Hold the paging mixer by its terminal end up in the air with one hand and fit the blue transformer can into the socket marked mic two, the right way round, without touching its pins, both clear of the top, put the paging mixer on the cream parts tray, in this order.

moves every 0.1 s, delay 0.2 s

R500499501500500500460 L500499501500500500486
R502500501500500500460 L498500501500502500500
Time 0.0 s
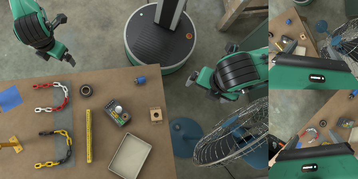C578 R432689324499600501589501455110e401646412 L560669287500600501589500455110e645627320

R504501501499501500460 L495501500500504499500
R509504501499503501465 L490502498500508497500
R514507500499504502500 L484504496500513496500
R519511499498505502500 L480506495501516495500
R524513499498507502500 L478507495501518495500
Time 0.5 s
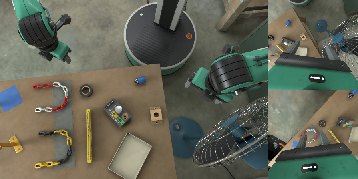C578 R435691324498600500588501453048e401646411 L556670286503600501585498447096e642627318

R528514500498508502500 L477507494500518495500
R530515500497509503500 L478506494500518494500
R530516499497509503500 L478506494500518494500e467497492
R529516499497508502500 L478507494500518495500e467497493
R529515499498508502500 L478506494500518495500
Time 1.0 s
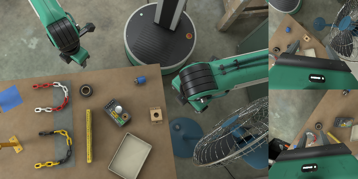C578 R450700323492600496579503439048e405650405 L543674282515599499559491420096e623626311

R529515499498508503500 L478506494501518495500
R530515499497508503500 L478506493501518495500
R530515499497508503500 L478507493500518495500
R529515499498509502500 L477507494500519495500
R529516500498509502500 L477506494500519495500
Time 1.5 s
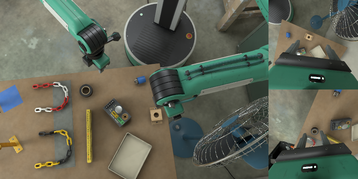C578 R466708322486599493569504427048e412653396 L531679277523597495527488404096e607626309

R530516500497508503500 L478506493500518494500
R530515499497508503500 L478506493500518494500e468501501
R529515499497508503500 L477506493500518495500e469502502
R529515500497508503500 L477506493500518495500e469503503
R529515500497508502500 L477507493500518495500
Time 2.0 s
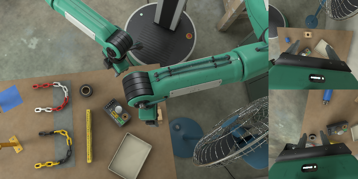C578 R482718321480597491556504417048e422657386 L518682273530594486491489401096e590627309

R529515499498509502500 L477506494500518495500
R529515499498509503500 L477506494500518495500
R530515499497508503500 L477506493500518495500
R529515500497508503500 L477506493500519495500
R528515500498508503500 L477506493500519495500
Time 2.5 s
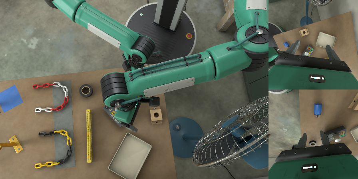C578 R498726320473596490541502409048e435662376 L506686268533591477457493410096e575629311

R525513500498507502500 L477506493500517495500
R521510500498506502500 L478506493500517495500
R515507501498504501500 L482505495500514496500e478506507
R510505501499502501500 L488503498500509497500e483504506
R505502501499501500500 L494500500500505499500e490503503
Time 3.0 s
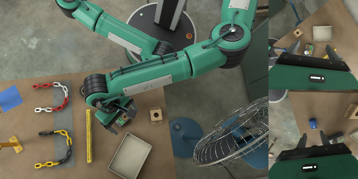C578 R511733320468594490530500405048e448667370 L494690264533589467430499428096e563633314

Le496502501
L500499501
hold
hold
hold
hold
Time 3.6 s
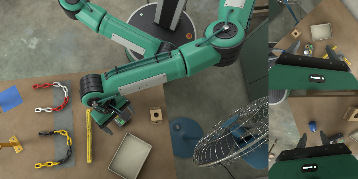C578 R512734320468594490529500404048e449667370 L492690263532588466427500431096e561633315

R500498502 L501498503
hold
hold
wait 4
R500504501
R500510500
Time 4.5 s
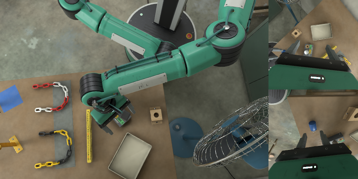C578 R512734320468594490529500404048e449667370 L492690263532588466427500431096e561632315

R500519500
R499525500500499500500
R499525500
R500521500
R500516501
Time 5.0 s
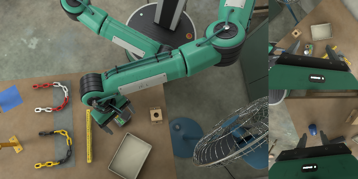C578 R512743319468594490530500404048e450672370 L492690263532588466427500431096e561632315

R500512502
R500505501
R500501501
hold
hold
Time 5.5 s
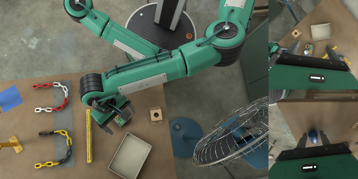C578 R512750319468594490530500405048e451675370 L492690264532588466427500431096e561632315

R500499501500500500460
R500499501500500500460
R500499501500500500460
R500499501500500500490
R500495501500500500490 L500501502
R500488501500500500490 L499504504
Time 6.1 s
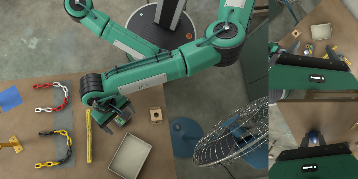C578 R512750319468594490530500405031e451675370 L492690263532588466427500431096e561632315

R500477503 L496509508
R500463505500501499500 L494516511
R499457514501501495500 L492523515
R497459527502501490500 L490529518
R495467538502502486500 L488532519
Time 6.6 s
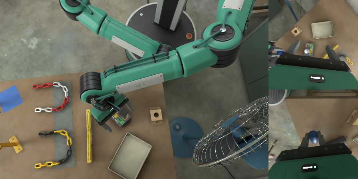C578 R512738321469595490529500404031e449670370 L490696267532588466427500431096e560635315

R494473544503502484500 L488532519e486516505
R495477547504502482500 L488532520
R495478548504502482500 L488532520
R495479548504502482500 L490532519
R496479548504502482500 L490532519
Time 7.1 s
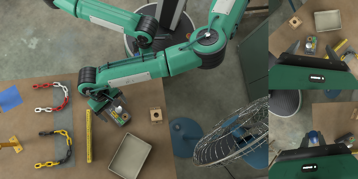C578 R508721345500600496525496403031e424669385 L483716277533588466427500431096e553645317

R496478546504503482500 L490530517
R496479544503502483500 L491526515
R497483537503501486500 L494519512
R499489526503501491500 L497512508
R500493514502501495500 L500507504e496505503
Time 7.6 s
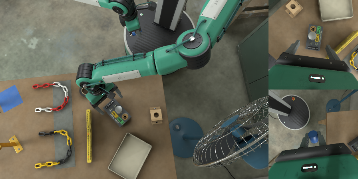C578 R506711366529596500520494402031e409673403 L478730285533588466427500431096e548654319

L501502501e496500503
R502499501500500499500e499502503
hold
hold
hold
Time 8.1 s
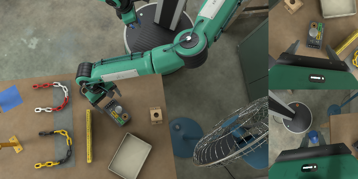C578 R505708372535593502519495402031e404674411 L477733286533588466427500431096e546655320

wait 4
L502499500
L503499500
hold
hold
L501499500
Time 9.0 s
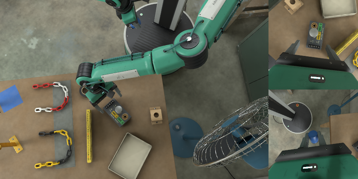C578 R505708371535593502519495402031e404675411 L477733286533588466427500431096e547656320

L501500500500500500492
L502503498
L502507496
L502514494
L502521494
L502523496e492514506
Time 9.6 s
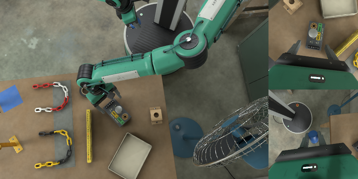C578 R505708371535593502519495402031e404675411 L478735285533588466427500431088e546657320

L501521499e494514506
R501499501 L501516501500500501500e495514504
L501511501e496509504
L501505501e497506503
hold
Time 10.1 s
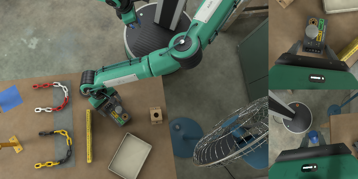C578 R505708371536593502519495402031e404675411 L478747283533588466427500431088e544665322

hold
hold
hold
hold
L502498500500500500460
L502499500500500500460
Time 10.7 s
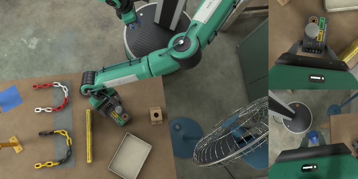C578 R505708371535593502519495402031e404675411 L478748283532588466427500431088e544665322

L501499501500500500460
L501499501500500500460
L501499501500500500490
L501499501500500500490
L501495501500500500490
L501488501
L505476500500501500500
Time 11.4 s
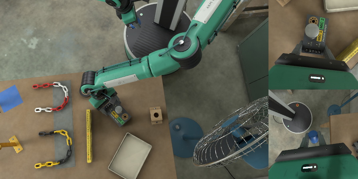C578 R505708371535593502519495402031e404675411 L478748283532588466427500431070e544665322

L512463501499504500500
L524461502499509500500e529467480
L537472504499514500500
R500498497500500500500 L545483504500517499500
R496497491500500498500 L548488504500518499500
